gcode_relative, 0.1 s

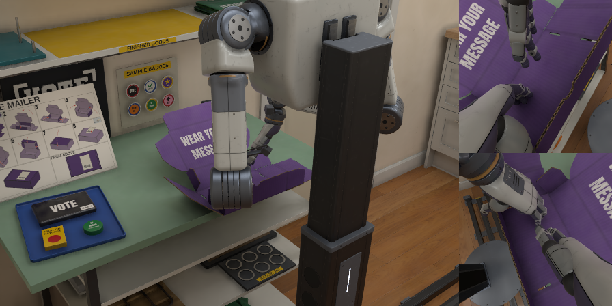R 233 -74 913, -57 -7 -82, 63 60 -49, 23, tips 55 104 74, 27 143 97, -2 141 114, -18 144 99, -40 122 86. L 243 74 847, -20 12 -97, -88 42 23, 96, tips 15 21 118, 21 -114 119, 4 -111 120, -12 -116 116, -28 -112 97. Base. Camera -900 934 1766, 71 -53 -47, -59 -80 0

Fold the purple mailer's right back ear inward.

T1 G91 G1 X2.1 Y-16.7 Z6.7 A0.5 B-2.2 C2.9 S28.1
T1 M100 (middle) 0.3 1.4 -1.3
